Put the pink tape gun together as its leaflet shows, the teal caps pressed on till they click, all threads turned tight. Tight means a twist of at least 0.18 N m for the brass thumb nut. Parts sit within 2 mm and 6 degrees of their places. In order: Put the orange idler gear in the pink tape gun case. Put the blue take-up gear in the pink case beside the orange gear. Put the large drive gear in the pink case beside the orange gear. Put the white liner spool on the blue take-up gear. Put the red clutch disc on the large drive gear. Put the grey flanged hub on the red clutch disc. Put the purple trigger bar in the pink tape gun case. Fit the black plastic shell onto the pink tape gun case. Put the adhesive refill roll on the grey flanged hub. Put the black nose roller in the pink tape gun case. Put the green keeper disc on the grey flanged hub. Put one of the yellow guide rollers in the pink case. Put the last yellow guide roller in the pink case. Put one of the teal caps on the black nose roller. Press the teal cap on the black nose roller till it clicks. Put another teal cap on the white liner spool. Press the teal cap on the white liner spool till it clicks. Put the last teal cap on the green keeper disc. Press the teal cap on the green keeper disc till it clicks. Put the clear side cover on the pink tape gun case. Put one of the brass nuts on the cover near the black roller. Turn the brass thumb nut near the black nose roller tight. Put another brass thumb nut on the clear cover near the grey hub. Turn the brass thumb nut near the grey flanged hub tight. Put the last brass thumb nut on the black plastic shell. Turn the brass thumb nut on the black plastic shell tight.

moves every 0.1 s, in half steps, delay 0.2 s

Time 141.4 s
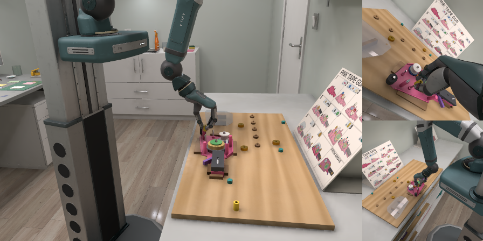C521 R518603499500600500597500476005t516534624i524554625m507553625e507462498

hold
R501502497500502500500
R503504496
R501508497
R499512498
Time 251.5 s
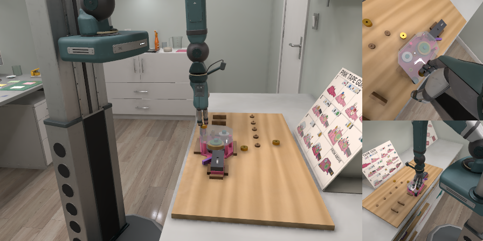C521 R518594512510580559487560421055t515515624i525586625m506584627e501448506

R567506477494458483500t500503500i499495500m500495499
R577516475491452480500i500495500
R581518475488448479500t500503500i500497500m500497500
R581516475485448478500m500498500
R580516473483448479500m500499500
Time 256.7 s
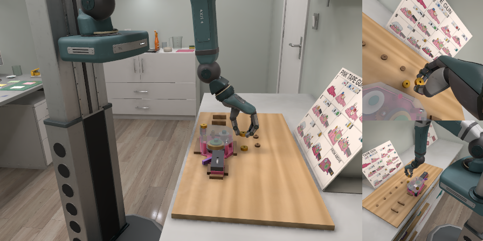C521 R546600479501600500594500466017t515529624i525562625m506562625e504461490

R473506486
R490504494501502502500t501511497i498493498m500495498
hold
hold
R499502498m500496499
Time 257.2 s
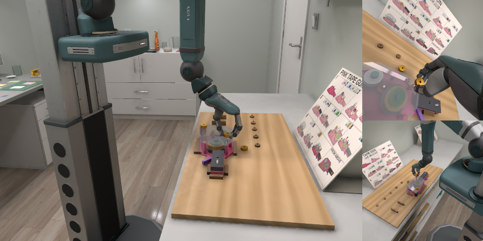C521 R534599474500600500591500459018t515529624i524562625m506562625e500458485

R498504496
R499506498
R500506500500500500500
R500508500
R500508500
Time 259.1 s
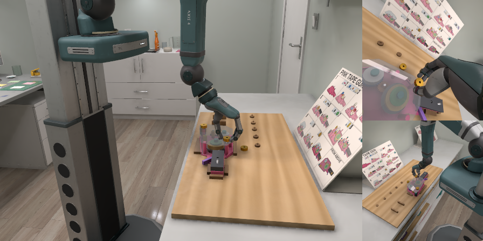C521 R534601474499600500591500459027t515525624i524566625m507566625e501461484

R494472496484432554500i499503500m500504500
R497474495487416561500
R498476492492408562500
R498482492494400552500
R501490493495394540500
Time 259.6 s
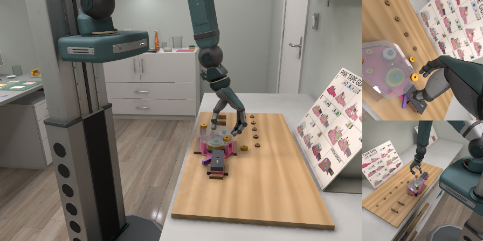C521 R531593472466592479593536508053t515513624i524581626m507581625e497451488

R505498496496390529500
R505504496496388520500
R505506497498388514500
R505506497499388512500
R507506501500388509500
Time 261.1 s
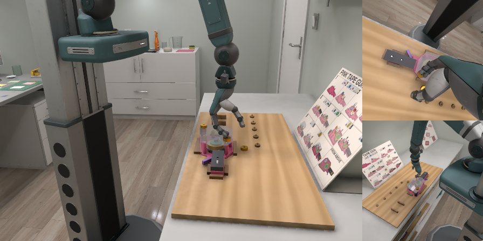C521 R538593471551580469432560542053t515513624i524581626m507581625e500453491

R500510500500510500500
R500516500500526500500
R496514497500564500500
R497510493500600500500
R497508493500618500500
R495508494499622498500i501505500m499503501
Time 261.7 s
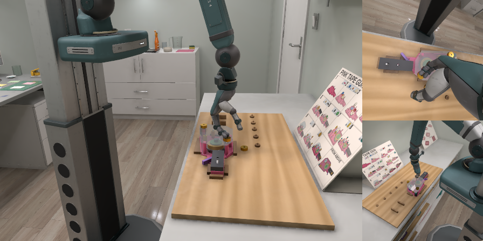C521 R537595470538580454449560562050t515513624i523577625m507578625e501455491

R491508495499624498500i501506500
R489508496499626498500i501507500m499504501
R490508498499624498500i501507500m499505501
R490508502500624500500i501508500
R491508504500624500500m500506501
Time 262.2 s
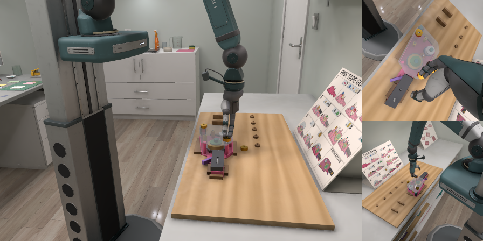C521 R532595470476580445532560573050t515513624i523577625m506578625e502457490

R492508506500624500500i501509501m500506502
R494508507500624500500i502509501
R495508509501624502500i502510501m500507502
R498508510501624502500
R501508511501624502500
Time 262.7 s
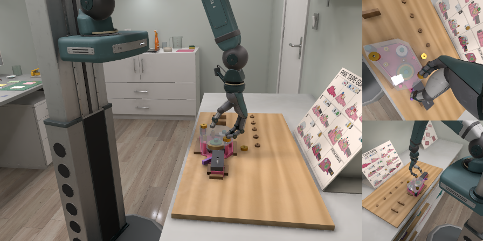C521 R530595474440580497580560503051t515513624i523578625m506579625e501457487

R502510510501624502500i502511500m500507502
R505510511501624502500
R507510510501624502500i502511500m500507502
R508510507501624502500i502511500m500507501
R509510505501624502500
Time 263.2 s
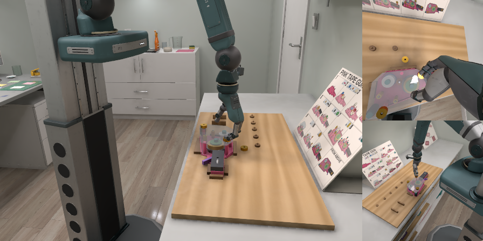C521 R532595478472580553539559429052t515513624i523579625m506580625e499456484

R511510504501624502500
R511512499501624502500i503511500
R510512498501622502500
R509512496501622502500m501506502
R508512494501624502500
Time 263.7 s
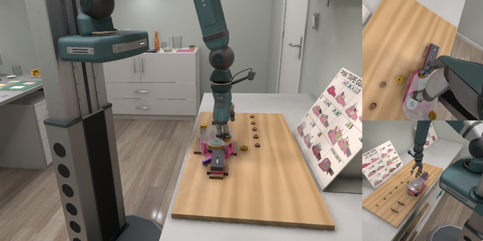C521 R537595477536580549454560435053t515513624i524580625m506581625e498454486

R506512493500624500500
R505512491500616500500
R504512494500574500500
R504512498500530500500i501511501m499506501
R502512499
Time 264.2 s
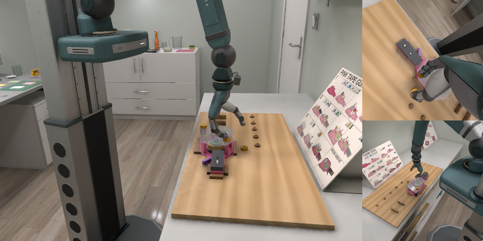C521 R539595473559580494420560509053t515513624i525580625m507581626e500454489

Ri500511501
R503510501499496498500m499505501
R504502503499474498500
R503494505499444498500
R499494507499412498500i500510499
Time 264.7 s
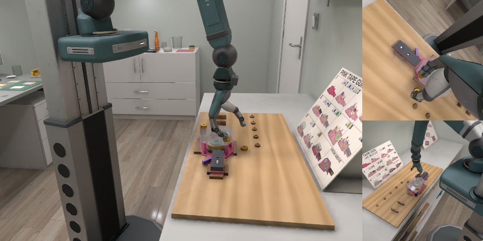C521 R539594473559580492420559511054t515513624i524580626m506582626e500454490

R495498509499390498500i500507499m500498499
R493500508499380498500i500504499m501495499
R493500508500378500500i501501499
R494500505500378500500i501499499
R491502504500378500500i501497500
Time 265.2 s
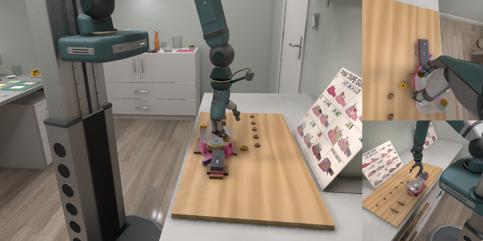C521 R537593477544580541442560445058t515513624i524588626m506582626e498452488

R490500502500376500500i500494500
R489500501500376500500i499494500
R489500496500378500500i499495500
R489500496500378500500
R492500493500378500500
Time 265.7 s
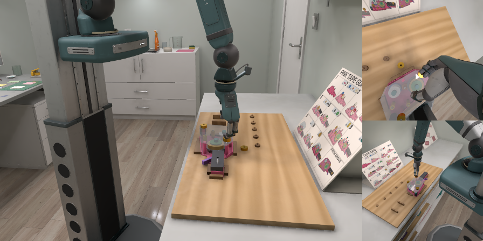C521 R533593479481580557524560424054t515513624i524582625m507581626e498454485

R492500493500378500500
R496500491500376500500
R498500490500376500500
R499500489500378500500
R501500488500378500500
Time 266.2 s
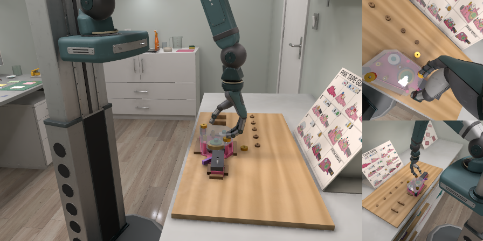C521 R529593475440580508579560489053t515513624i524580625m507581626e499455486

R504500489500378500500
R507500492500378500500
R508500494500378500500
R508500494500378500500
R510500498500378500500
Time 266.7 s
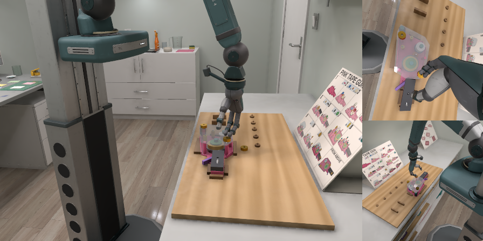C521 R531593470466580450545560566053t515513624i524580625m507581626e501456489

R511500499500376500500
R510500502500376500500
R509500505500380500500
R509502505500396500500
R504508505500420500500
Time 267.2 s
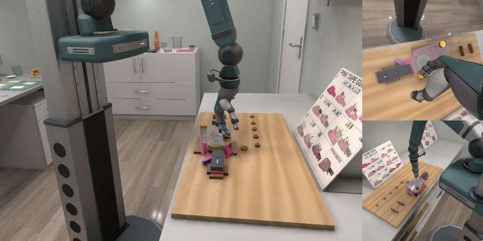C521 R536593470530580448460560569053t515513624i524580625m507581626e501454491

R504514503500464500500
R500514500500508500500
R498510496500560500500
R497508493500602500500
R495508494500620500500i500503501
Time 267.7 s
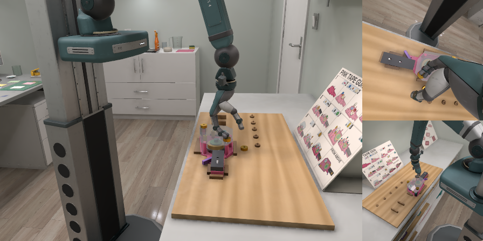C521 R537595471546580462438560550051t515513624i523578625m507578625e501454491

R493508494499624498500i501504501m499503501
R491508495499626498500i501505501m499504501
R491508495499626498500i501506501m499505501
R490508498500624500500i501507500
R490508502500624500500i501507500m500505501
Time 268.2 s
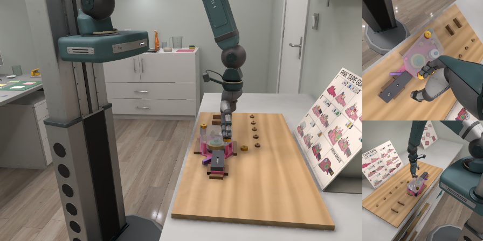C521 R533595470489580441515560579050t515513624i523577625m506578625e502457491

R491508504500626500500i501508500m500505501
R492508506500626500500m500506501
R493508508500626500500i501509500
R495508509500626500500
R498508510501626502500
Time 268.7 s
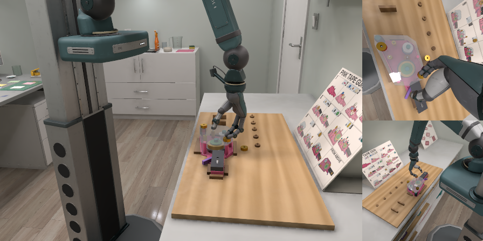C521 R530595473442580484577560521051t515513624i523578625m506579625e501458487

R501508511501624502500i502509501m499506502
R502508510501624502500i502510501
R504508509501624502500
R508510507501626502500
R510510506501626502500i502510500m500506501
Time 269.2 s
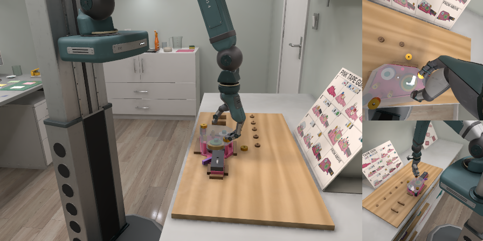C521 R531595477461580545554559440052t515513624i523579625m506580625e499456485

R511510504501624502500
R510510502501624502500
R511510499501626502500i503511500
R510510498501624502500
R509512496501624502500
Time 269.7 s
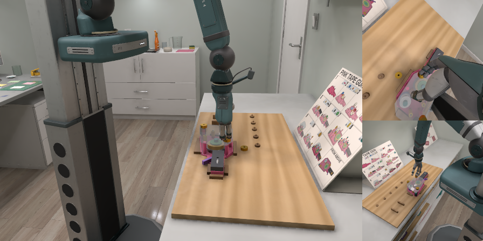C521 R536595478524580555470560426052t515513624i523579626m506581625e498454485

R508512494501626502500
R506512493500626500500
R505512491500616500500
R502512495500574500500i502511500m499505502
R502510499500530500500
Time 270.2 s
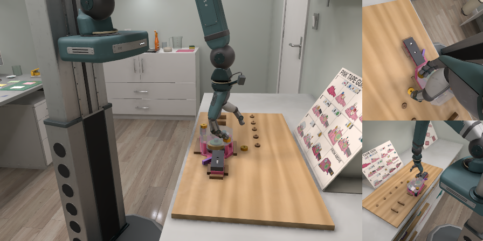C521 R539595474560580504420560495052t515513624i524579625m507581625e500454489

R502510499
Ri501512499m499505501
R503510501499498498500
R502500504499476498500
R501492506499446498500i501511500
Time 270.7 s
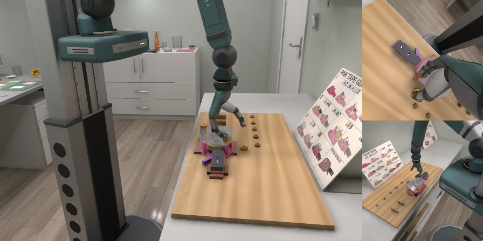C521 R539595473559580491421560512053t515513624i524580625m506580626e500454490

R497492508500414500500m500503500
R495496509500390500500i501505500m500499499
R494500507500380500500i500501500m500496499
R494502507499378498500i500498501
R492502506499378498500i500496501
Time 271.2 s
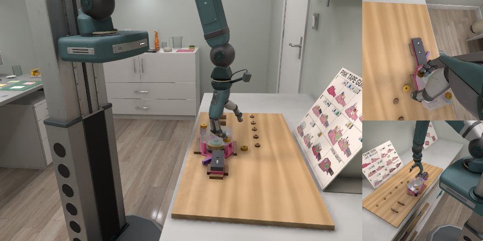C521 R538593476551580531431560459059t515513624i525589625m506584626e499452488

R491500504500378500500i500495501
R490500502500376500500i500495500
R489500501500376500500i499495500
R490500498500378500500i499496499
R491500495500378500500
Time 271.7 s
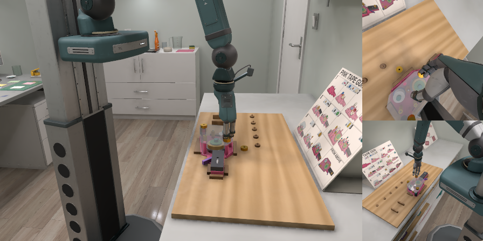C521 R534593479495580560507560420055t515513624i525583626m506581626e498453485

R492500493500378500500
R492500493500376500500
R496500491500378500500
R498500490500378500500
R499500489500378500500
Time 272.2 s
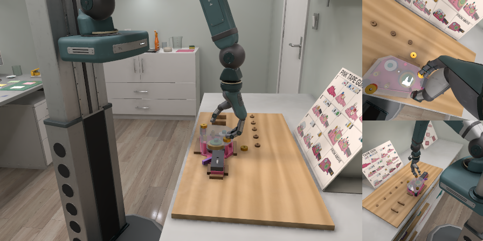C521 R529593476444580521575560472053t515513624i524580625m506581626e499455485

R501500488500378500500
R504500489500378500500
R506500493500376500500
R508500494500376500500
R508500494500378500500
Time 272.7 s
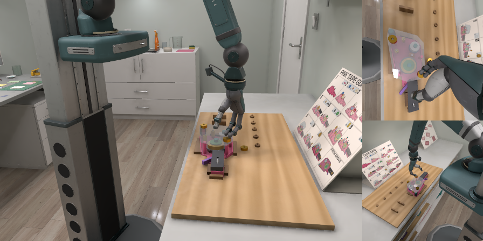C521 R530593471456580459558560554053t515513624i524580625m506581626e501456488

R510500498500378500500
R511500499500378500500
R512500501500378500500
R511500504500380500500
R507502506500396500500
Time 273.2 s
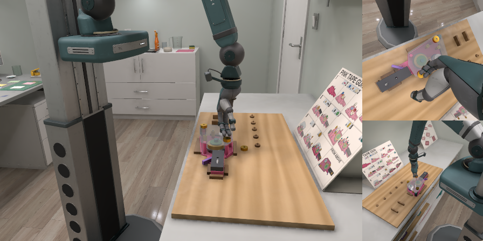C521 R535593469518580442476560576053t515513624i524580625m506581626e501454491

R504508505500420500500
R504512503500462500500
R500514500500508500500
R496510497500560500500m501500500
R497508493500602500500
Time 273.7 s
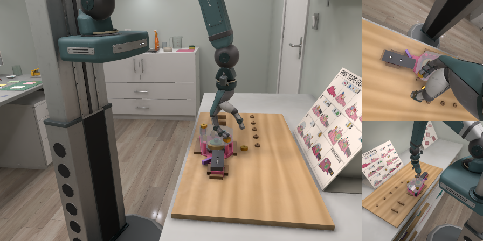C521 R538595471550580466434560545052t515513624i524579625m506580625e501454491

R494508492500620500500i500503501
R492508493500624500500i500504501m500503501
R489506496499626498500
R490506498499626498500i501506501m500504501
R489508501500624500500
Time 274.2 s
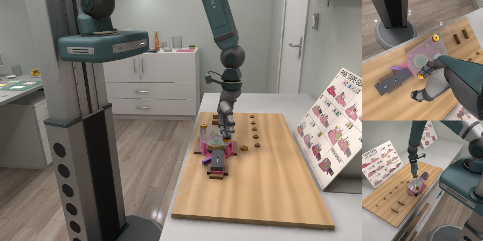C521 R534595469502580440496560580050t515513624i523577625m506578624e502456491

R490508502500624500500i501507500m500504501
R491508504500626500500i501508500m500505502
R490508507500626500500
R494508510500624500500i502509500
R496508511501624502500
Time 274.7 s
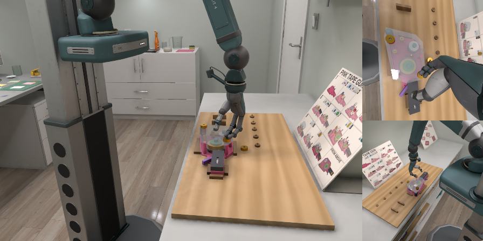C521 R530595472447580471571560538050t515513624i523577625m506579625e502458488

R499508512501626502500i502509500m500506501
R499508512501626502500i501510500
R503508512501624502500
R505508511501624502500m501506502
R507510510501624502500i502510501
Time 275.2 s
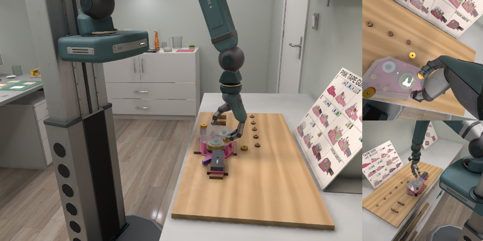C521 R530595476452580535565559453051t515513624i524579625m506580625e500457485

R508510507501624502500
R510510506501626502500
R511512504501626502500m501505501
R512512501501624502500
R511512499501624502500
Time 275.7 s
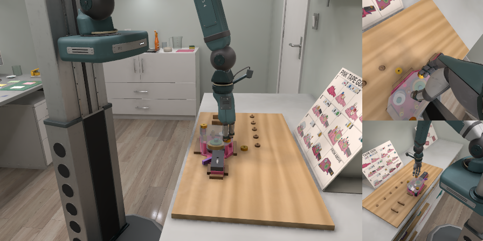C521 R535595478511580559487560421053t515513624i524580626m506581626e498454485

R509512496501624502500
R508512494501624502500m500504501
R507512492501626502500i501510500
R506512493500616500500
R505512496500576500500i501510499m500503501
